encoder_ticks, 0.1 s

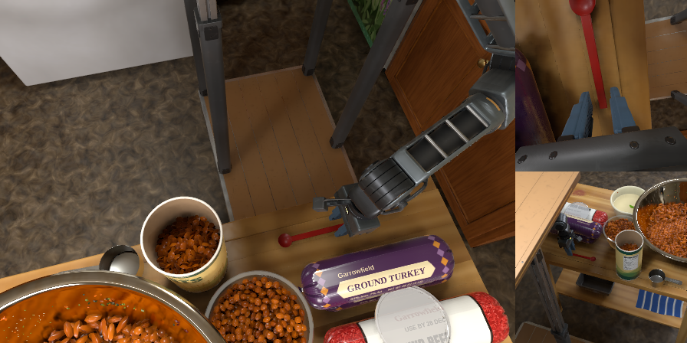R joints -72 52 131 124 141 79 21, 575 -75 32, 0 -13 -99, -100 0 0, 28. Torso joints 481. Camera 741 -337 838, -38 13 -92, 26 97 3
1233,2638,3535,3464,3651,2944,2284,28,481

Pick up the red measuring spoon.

1231,2638,3540,3459,3653,2937,2287,28,481
